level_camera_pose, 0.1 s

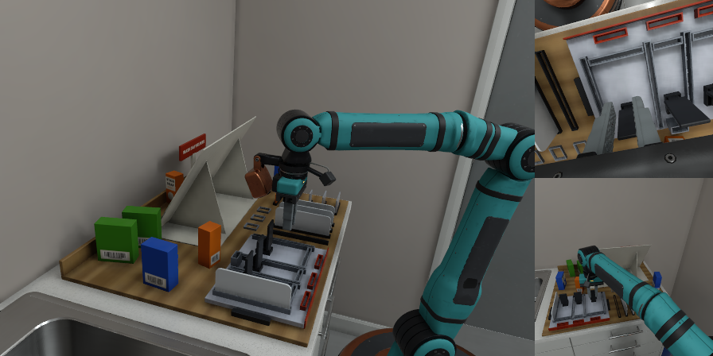R 80 431 835, 0 100 -1, -30 -1 -95, 22. Base. Camera 554, 2 36 93, 100 -6 0
R520608459500600499470499405022 B500500500

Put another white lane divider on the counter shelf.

R525609475500600500470500405022
